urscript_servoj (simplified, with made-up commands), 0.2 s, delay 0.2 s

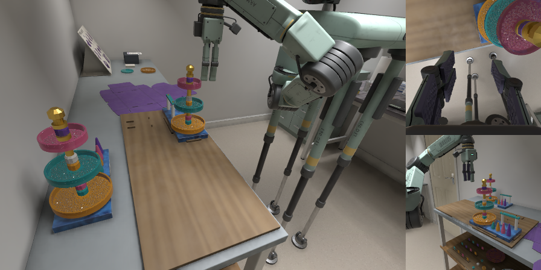R joints -63 117 52 104 51 115 134, 575 6 278, 1 -1 -100, -22 -97 1, 50. Torso joints 597. Base. Camera 836 596 450, -35 -77 -53, -93 37 7
servoj([-1.1056, 2.0417, 0.8996, 1.8140, 0.8832, 2.0047, 2.3312])
rq_move(148)
set_torso([0.597])
set_base([0.000, 0.000, 0.0000])

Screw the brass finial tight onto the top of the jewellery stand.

servoj([-1.2115, 2.0588, 0.9548, 1.7348, 0.9231, 2.0076, 2.5356])
